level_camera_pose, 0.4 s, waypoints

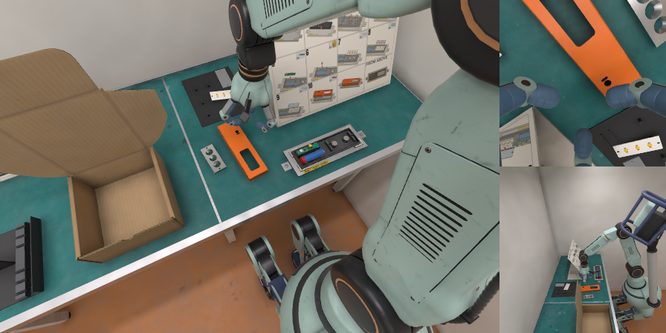R -1 467 369, -5 100 -3, -77 -2 63, 46, tips 0 -31 132, 27 16 133, -27 16 133. Base. Head -25 63. Camera 547, 0 89 45, 100 0 0
R500617342495600497423498563046t500500500i500500500m500500500 B500500500 E500500

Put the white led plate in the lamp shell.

R479620369490599496427495568046
